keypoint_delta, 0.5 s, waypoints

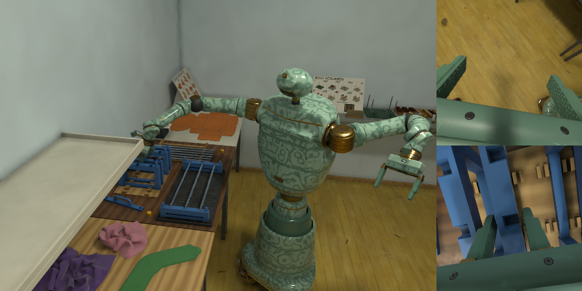R -384 873 1502, -31 95 5, 15 0 99, 36. L 630 662 967, -44 78 -45, -57 15 81, 110. Base. Camera 1004, 1 46 89, 100 -2 0

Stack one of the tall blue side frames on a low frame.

R500500501505499534494499464
